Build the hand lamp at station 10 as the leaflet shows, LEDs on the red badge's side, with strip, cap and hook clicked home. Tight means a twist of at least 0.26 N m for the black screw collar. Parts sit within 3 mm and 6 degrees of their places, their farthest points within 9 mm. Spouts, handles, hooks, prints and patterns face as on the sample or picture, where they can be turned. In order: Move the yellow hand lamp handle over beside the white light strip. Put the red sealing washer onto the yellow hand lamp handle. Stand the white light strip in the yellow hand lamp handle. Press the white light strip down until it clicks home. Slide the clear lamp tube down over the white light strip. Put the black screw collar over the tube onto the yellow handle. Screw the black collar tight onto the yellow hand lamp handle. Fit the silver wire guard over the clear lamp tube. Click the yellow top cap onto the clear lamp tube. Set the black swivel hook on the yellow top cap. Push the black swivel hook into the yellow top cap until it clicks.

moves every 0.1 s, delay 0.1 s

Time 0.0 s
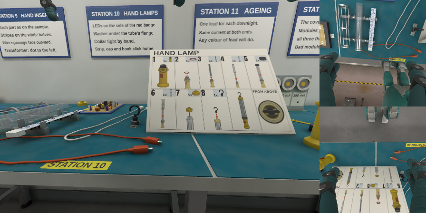C512 R526469293499600500400499499126t500425646i512574647m488574647e600426284 L425463320500600500600500501126t500575645i512426647m488426647e383426261

hold
R500497500e499502503 L500497500
R500491499e498504508 L500490499e498502505
R500483499501500500500e497501509 L500482499501500500500e497500507
R500477500e496495507 L499477499e498494506
R500472499501500500500e495490505 L500471498501500500500e501488506
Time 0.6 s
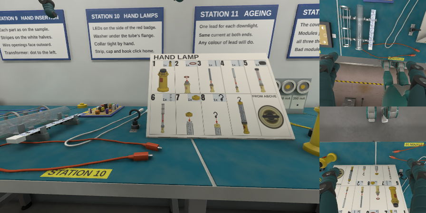C512 R526467292499600501400499499126t500425646i512574647m488574647e598430286 L424460320500600501600500500126t500575645i512426647m488426647e382430263

R500473499e495486502 L500472499e502484503
R500475499e497484499 L500475499e502482501
R500477499501500500500e497483497 L500477499e503481499
R500481499e498484496 L500480499501500500500e502482498
R500480499e498484495 L500479499e503482498
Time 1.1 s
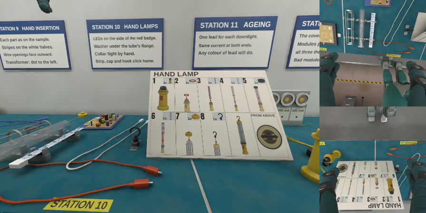C512 R526469289499600503400499499126t500425646i512574647m488574647e596438284 L424462316500600502600500500126t500575645i512426647m488426647e383437262

R500481500e498484493 L500481500e504482498
R500482501e497486493 L500483501e506484499
R500485501499500500500e497489493 L500486502499500500500e506487499
R500493502498500500500e497496494 L500494503e507492500
R500500504498500500500e497502496 L500502504498500500500e506498501
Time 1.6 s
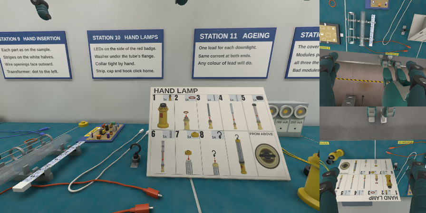C511 R525472288499600501400499499126t500425646i512574647m488574647e594443279 L424465315500600502600500500126t500575645i512426647m488426647e385441259

R500503503e498504499 L500505503e503502502
hold
hold
hold
R495503500500503500500t500502500i500498500m500498500e499495499
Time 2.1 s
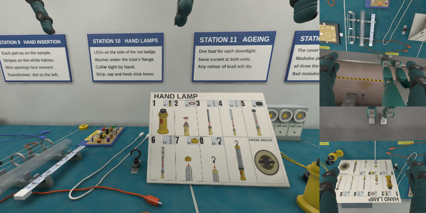C512 R528475287499600500400499499126t500425646i512574647m488574647e596447277 L426469314500600500600500501126t500575645i512426647m488426647e389443258

R492510503500507500500t500511500i500489500m500489500e498491497
R494518507500513500500t500512500i500488500m500488500e502490495
R501524509501518500500t500510499i500489499m500489499e508495494
R518528510500522500500t500507499i500490499m500490499e519506492
R532525509500524500500t500506500i500489500m500489500e530510486
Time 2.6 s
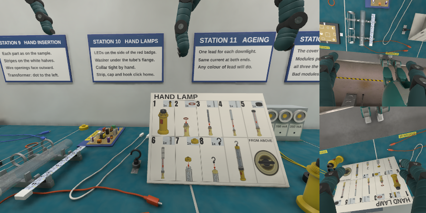C512 R524488295500600500402500521105t500438646i512560647m488560647e594448280 L423472318500600500600500501126t500575645i512426647m488426647e386447261

R541524509500524500500t500506500i500489500m500489500e536511481
R544522508501522500500t500506500i500494500m500494500e536509477
R544519507501521500500t500507500i500495500m500495500
R545516506500521500500t500506500i500499500m500499500
R547516505500522499500t500505501i500492500m500492500
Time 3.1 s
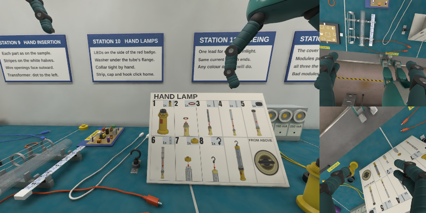C512 R550497295500600500421499561084t500447646i512548647m488548647e615449264 L426468314500600501600500501126t500575645i512426647m488426647e389443258

R547514505500522499500t500500499i500499500m500499500
R546512505500522500500t500502500i500497500m500497500
R547511505500522500500i500502500m500502500
R547511504500521499500
R545514503500520499500
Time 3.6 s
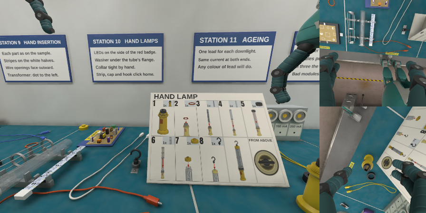C512 R573508303500600500452500588077t500451646i512545647m488545647e626456253 L423472318500600501600500501126t500575645i512426647m488426647e386447261

R536519503500516499500t500501500
R525522502501511500500
R512520501501506500500
R504515500
R500508500
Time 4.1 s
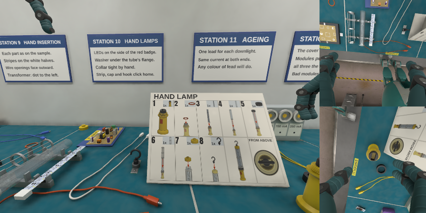C512 R587519304500600500473500596078t500452646i512546647m488546647e632458244 L423472318500600501600500501126t500575645i512426647m488426647e386447261

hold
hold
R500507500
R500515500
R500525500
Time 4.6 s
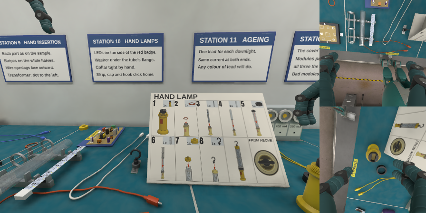C512 R587521304501600500473500596078t500452646i512546647m488546647e632459244 L423472318500600501600500501126t500575645i512426647m488426647e386447261

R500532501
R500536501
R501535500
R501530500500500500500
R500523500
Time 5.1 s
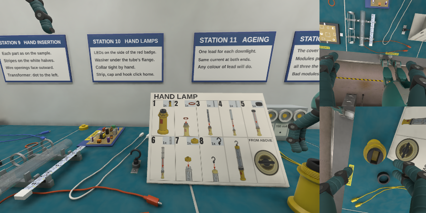C512 R587540304501600500473500596078t500452646i512546647m488546647e632465246 L423472318500600501600500501126t500575645i512426647m488426647e386447261

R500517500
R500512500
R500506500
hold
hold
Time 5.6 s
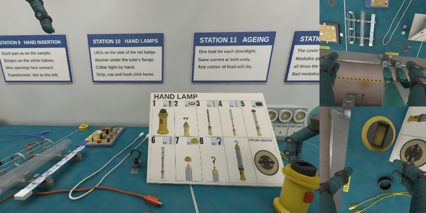C512 R587547304501600500473500596078t500452646i512546647m488546647e632468248 L423472318500600501600500501126t500575645i512426647m488426647e386447261

R500493500
R500486500
R500479500
R500474499
R500471500e499486497
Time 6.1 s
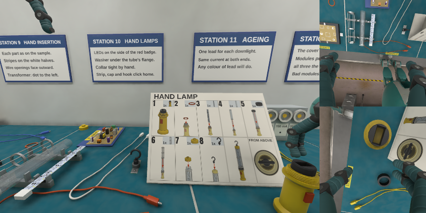C512 R587540304501600500473500596078t500452646i512546647m488546647e632466247 L423472318500600501600500501126t500575645i512426647m488426647e386447261

R500471500
R500472500
R500474500
R500478500
R500485500
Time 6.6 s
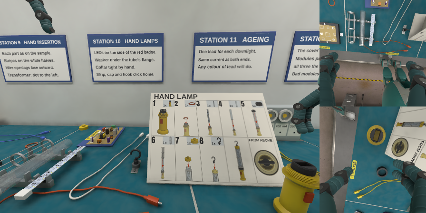C512 R587525304500600500473500596078t500452646i512546647m488546647e632460244 L423472318500600501600500501126t500575645i512426647m488426647e386447261

R500493501
R500498500
hold
R500500500
R499500500
R492500500
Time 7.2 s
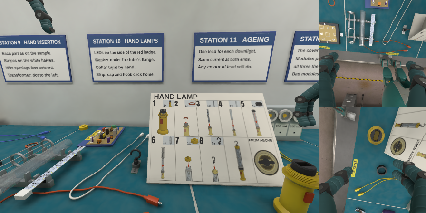C512 R587522304501600500473500596078t500452646i512546647m488546647e632459244 L423472318500600501600500501126t500575645i512426647m488426647e386447261

R483500499
R474500498
R468501497
R472501497
R481500498
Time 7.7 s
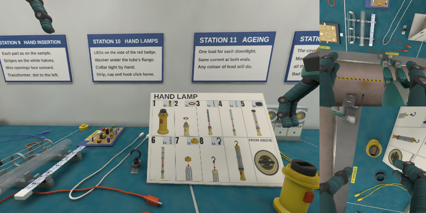C512 R575522303501600500473500596078t500452646i512546647m488546647e629460250 L423472318500600501600500501126t500575645i512426647m488426647e386447261

R491500499
R497500500
hold
R500500500
R501501500
R501507500
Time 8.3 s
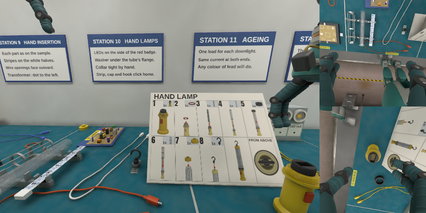C512 R571522303501600500473500596078t500452646i512546647m488546647e628461253 L423472318500600501600500501126t500575645i512426647m488426647e386447261

R501514500
R500523500
R501531500e500508502
R501535499
R500534500
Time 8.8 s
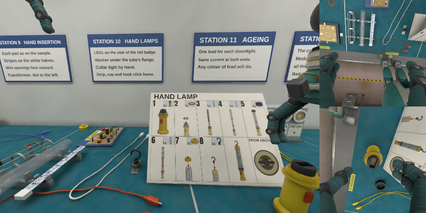C512 R572534303501600500473500596078t500452646i512546647m488546647e628464254 L423472318500600501600500501126t500575645i512426647m488426647e386447261

R500529500
R500521500
R500515500
R500511500
R500506500
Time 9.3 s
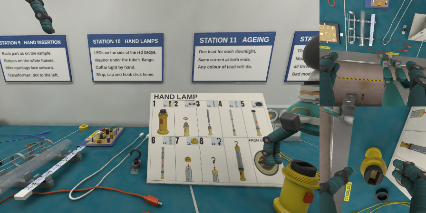C512 R572547303501600500473500596078t500452646i512546647m488546647e627470256 L423472318500600501600500501126t500575645i512426647m488426647e386447261

R500502500
hold
hold
R500498500
R500496500
R499495500
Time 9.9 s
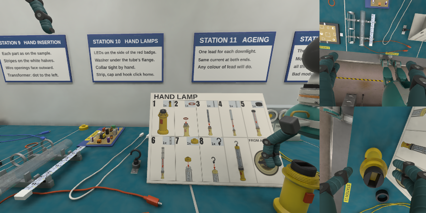C512 R572547303501600500473500596078t500452646i512546647m488546647e627471256 L423472318500600501600500501126t500575645i512426647m488426647e386447261

R499496499
hold
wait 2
Rt500505500i500495500m500495500
hold
Ri500495500m500495500
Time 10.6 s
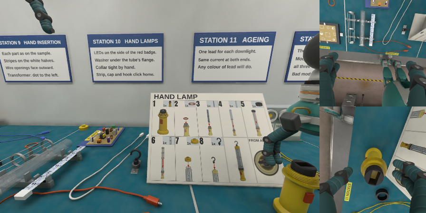C512 R572546302501600500473500596076t500453646i512546647m488546647e627470255 L423472318500600501600500501126t500575645i512426647m488426647e386447261

Rt500504500i500495500m500495500
Rt500504500i500495500m500495500
Rt500504500i500495500m500495500
Rt500505500i500495500m500495500
Rt500505500i500495500m500495500
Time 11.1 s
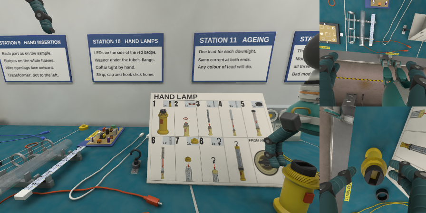C512 R572546302501600500473500596062t500459646i512538647m488538647e627470255 L423472318500600501600500501126t500575645i512426647m488426647e386447261

Rt500505500i500495500m500495500
Rt500505500i500495500m500495500
Rt500505500i500495500m500495500
Rt500505500i500495500m500499500
R500500500t500502500i500499500m500501500
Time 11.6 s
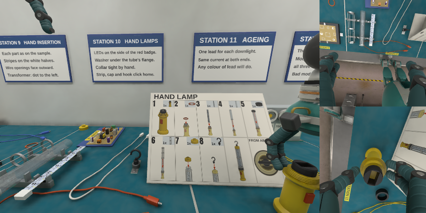C512 R572546302501600500473500596049t500466646i512532647m488533647e627470255 L423472318500600501600500501126t500575645i512426647m488426647e386447261

Rt500506498i500496499m500495499
Rt500512497i500490498m500489498
Rt500517496i500486497m500485497
R500497500t500516496
R500492500t500517496i500486497m500486497
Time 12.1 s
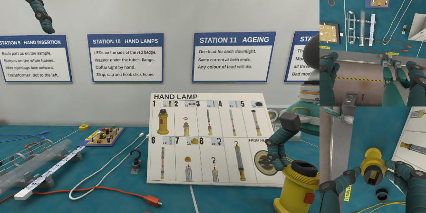C512 R572546302501600500473500596044t500469645i512530647m488530646e627470256 L423472318500600501600500501126t500575645i512426647m488426647e386447261

R500485500
R500477500
R500472500t500517495
R500471500
R500475500t500516496i500487497m500487497
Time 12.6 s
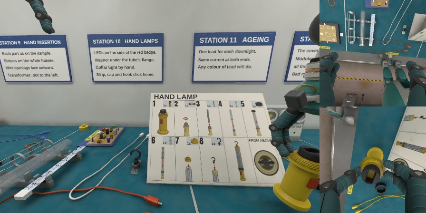C512 R572535302501600500473500596040t500471645i512528646m488528646e628466254 L423472318500600501600500501126t500575645i512426647m488426647e386447261

R500482500
R500489500
hold
hold
hold
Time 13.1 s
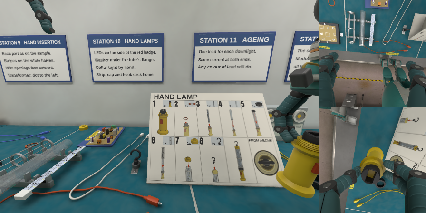C512 R572528302501600500473500596040t500471645i512528646m488528646e628463253 L423472318500600501600500501126t500575645i512426647m488426647e386447261

B500502502
B500507506
B500514512
B500521519
L497501500500500500500 B500526524
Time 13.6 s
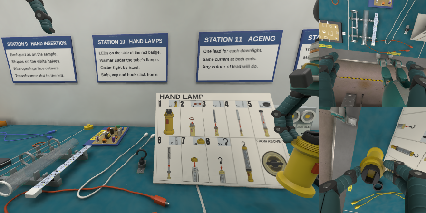C511 R568525298500600500473500596040t500471645i512528646m488528646e625460248 L419468315500600501600500501126t500575645i512426647m488426647e382443259

B500530527
B500533529
B500533530
R499499500 B500531529
B500528526
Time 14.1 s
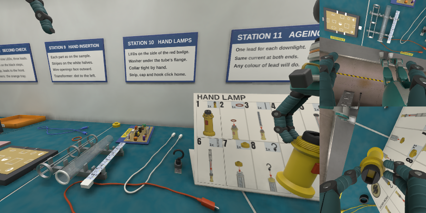C511 R566524300501600500472500596040t500471645i512528646m488528646e625459250 L417468314500600501600500502126t500575645i512426647m488426647e383442259

B500523521
B500517515
B500510509
hold
hold
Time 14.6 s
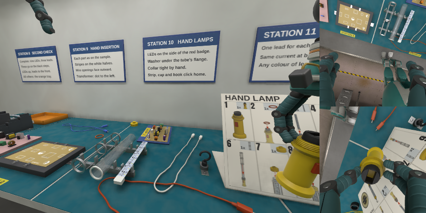C511 R572526303501600500471500596040t500471645i512528646m488528646e630461255 L423470315500600501600500503126t500575645i512426647m488426647e388445258

R494500501500504500500 B500500500
R483500501500508500500
R469500503499514500500
R461500504499519501500
R457501504498521501500
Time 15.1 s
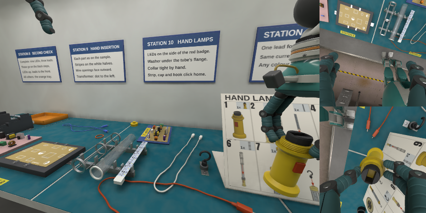C511 R563527304500600499487501599040t500471645i512528646m488528646e626463261 L423470316500600501600500503126t500575645i512426647m488426647e387445258

R456502504498522501500
R453501504499523501500
R453501504499523501500e468503528
R453501504499523501500e466501526
R455501504499523501500
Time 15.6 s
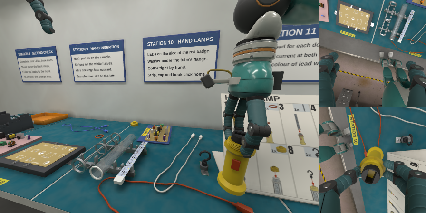C511 R537528305498600496528504596040t500471645i512528646m488528646e610467277 L423470316500600501600500503126t500575645i512426647m488426647e387445258

R454501504499524501500
R454502504498524501500
R454502504498523501500
R454501504499523501500
R454501504499523501500
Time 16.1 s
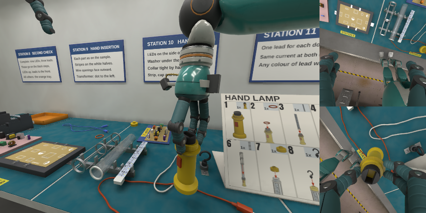C511 R512529306495600494566508574040t500471645i512528646m488528646e589469288 L423470316500600501600500503126t500575645i512426647m488426647e387445258

R454501504499523501500e460500511
R455504504499522501500e460501508
R459510503499520501500e464505505
R473520502499514501500
R489528501
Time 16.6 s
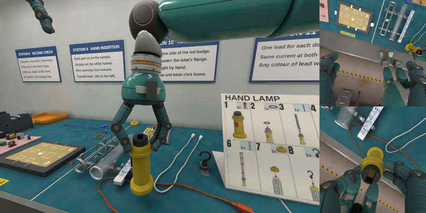C511 R488532308492600495590510542040t500471645i512528646m488528646e567471292 L423470315500600501600500503126t500575645i512426647m488426647e387445258

R498525501
R500517500501500500500
R500512499
R500509499
R501505500
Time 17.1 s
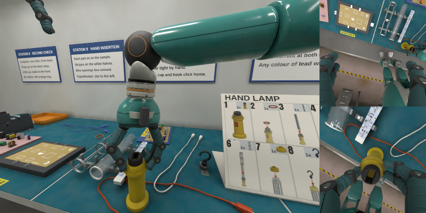C511 R487543308491600495591510540040t500471645i512528646m488528646e564477292 L423470315500600501600500503126t500575645i512426647m488426647e387445258

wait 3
R500504500t500512497i500490498m500491498
Rt500504499i500496499m500497499
R501504500t500499500i500501500m500501500
Rt500498500i500502500m500502500
Rt500497500i500503500m500503500
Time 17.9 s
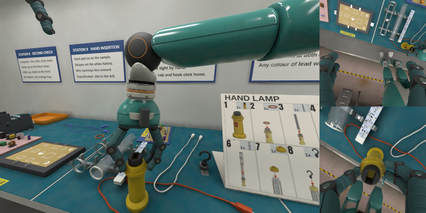C511 R487544308491599495591510540042t500470645i512530646m488530646e564478292 L423470316500600501600500503126t500575645i512426647m488426647e387445258

R501502500t500495500i500504500m500504500
R501496500t500486500i500512500m500512500
R501488500t500476500i500518500m500517500
R500479500t500481500i500515500
R500472500t500492500m500509500
R500467500e501479500
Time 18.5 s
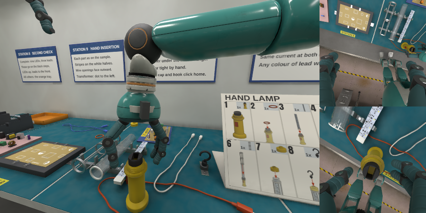C511 R487539308491600495591510540079t500450645i512546647m488545646e565475292 L423470315500600501600500503126t500575645i512426647m488426647e387445258

R500467500t500502500
R500474500
R501483500
R500491500
hold
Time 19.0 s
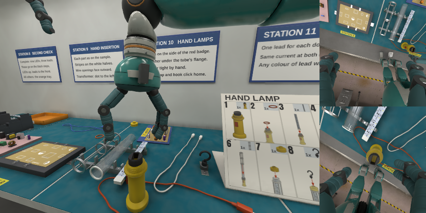C511 R487524308491600495591510540082t500449645i512549647m488549646e565467292 L423470316500600501600500503126t500575645i512426647m488426647e387445258

hold
hold
hold
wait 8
L499507503500496500500t500492500i500509500m500509500e499499498
L497516507500491500500t500488500i500512500m500512500e498498497
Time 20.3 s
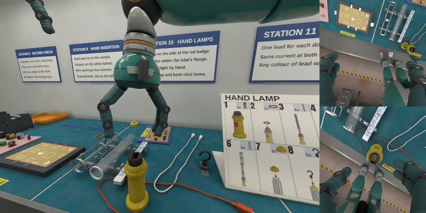C511 R487523308491600495591510540082t500449645i512549647m488549646e565466292 L423470316500600501600500503126t500575645i512426647m488426647e387445258

L495527512500485500500t500489500i500511500m500511500e498498497
L494538517500479500500t500491500i500511500m500511500e498505500
R500499501 L492543520500475500500t500493500i500511500m500511500e499511504
L492548522500473500500t500494500i500511500m500511500
L492549522500472500500t500494500i500511500m500511500
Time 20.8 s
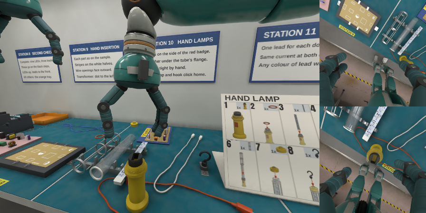C511 R487523308491600495591510540082t500449645i512549647m488549646e565466292 L420486323500600500594500534099t500560646i512443647m488443647e387447258

L491548522501472500500t500494499i500511497m500511497
L491548521501473500500t500493499i500511493m500511493
L491549521500473500500t500492500i500512487m500512487
L492549522500472500500t500491498i500512487m500512487
L492549522500472501500t500491494i500504493m500504493
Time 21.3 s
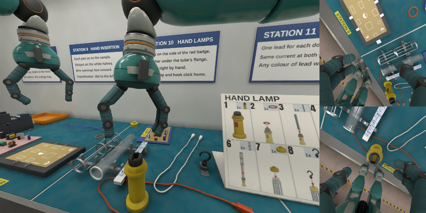C511 R487523308491600495591510540082t500449645i512549647m488549646e565466292 L415513335500600500564500577071t500550645i512462640m488462640e389458265

L492549522501473501500t500491491i500503496m500503496
L492548521501473500500t500490488i500501498m500501498
L492544520500475500500t500489493i500502499m500502499
L493539518500478500500t500489500i500507497m500507497
L495529513501483501500t500502501i500500499m500500499
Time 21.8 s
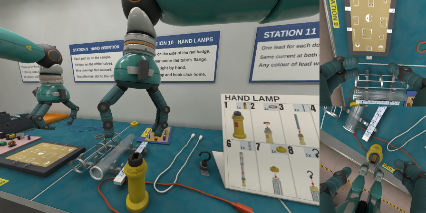C511 R487523308491600495591510540082t500449645i512549647m488549646e565466292 L410539346500600499518501598048t500534633i512469631m488469631e397472273

L497518508501489501500t500501496
L498509504t500500496i500501500m500501500
L500503501500499500500t500492497i500507498m500507498
L500500500t500500498i500499500m500499500
Li500497501m500497501
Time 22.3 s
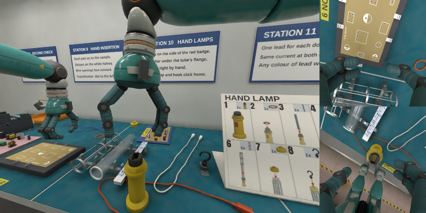C511 R487523308491600495591510540082t500449645i512549647m488549646e565466292 L409549350500600499500501600040t500530631i512473630m488473630e403478277

hold
hold
B503504496
B507510489
B512517482
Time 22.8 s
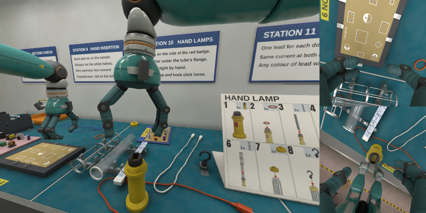C511 R487523308491599495591510540082t500449645i512549647m488549646e564466292 L409548351500600500500500600045t500532629i512470631m488470631e402478277

B517524476
B521528471
B523531467
B524532465
B524531466
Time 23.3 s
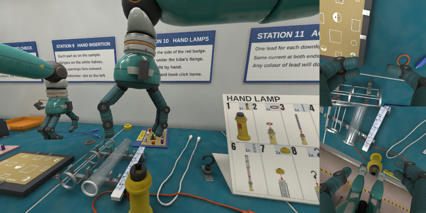C512 R487524311491600495593510536082t500449645i512549647m488549646e565468292 L411550356500600500504500600045t500532629i512470631m488470631e402479283

B522529469
B519526473
B514520478
B510514484
B505507492
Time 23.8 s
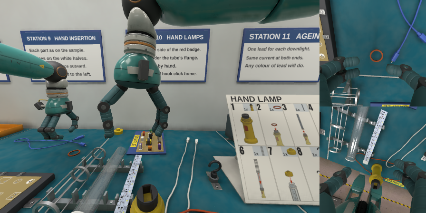C512 R485525308491600495592510537082t500449645i512549647m488549646e563468289 L409550353500600499503501600045t500532629i512470631m488470631e401479279

hold
hold
hold
hold
hold
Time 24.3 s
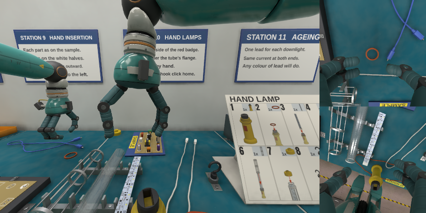C512 R488526306491600495592510537082t500449645i512549647m488549646e565469289 L411551351500600500503500600045t500532629i512470631m488470631e403481278

hold
hold
L500501500
L501506500
L502512500
L504520499
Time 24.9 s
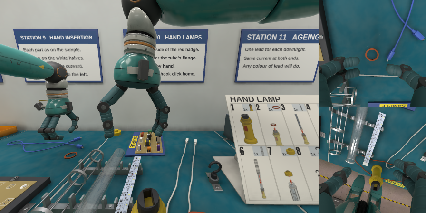C512 R488526307491600495592510537082t500449645i512549647m488549646e565469289 L411553351500600500503500600045t500532629i512470631m488470631e403481278

L506527499
L505531499
L504531500501500500500
L502526500
L501519500
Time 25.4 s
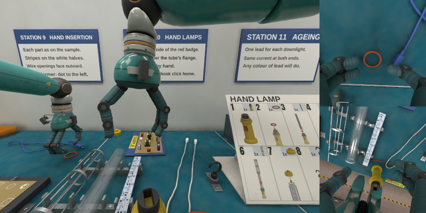C512 R488526307491600495592510537082t500449645i512549647m488549646e565469288 L413567351500600500503500600045t500532629i512470631m488470631e406489279

L500512500
L501508500
L500508499
hold
Lt500501502
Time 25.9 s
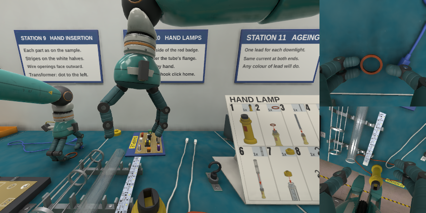C512 R488526307491600495592510537082t500449645i512549647m488549646e565470289 L414572352500600502503498600044t500531628i512470631m488470631e408492279

Lt500502502
Lt500495502i500504500m500504500
Lt500494502i500505500m500505500
Li500505500m500505500
Lt500496501i500505500m500505500
